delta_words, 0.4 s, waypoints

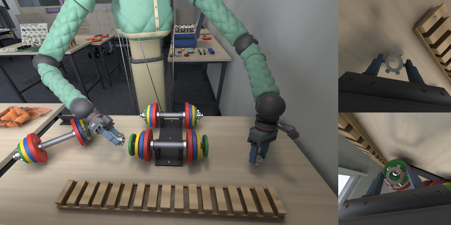R -225 477 458, 74 52 -42, 4 59 81, 58. L 327 514 384, -5 95 -30, -85 -20 -49, 58. Base. Camera 1365, -2 59 80, 100 3 0

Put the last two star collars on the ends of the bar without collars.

R right 18 down 14 near 10 tipaway 0 close 10 L left 52 up 6 away 16 tipaway 17 ccw 16 tipleft 15 close 10 B500500500
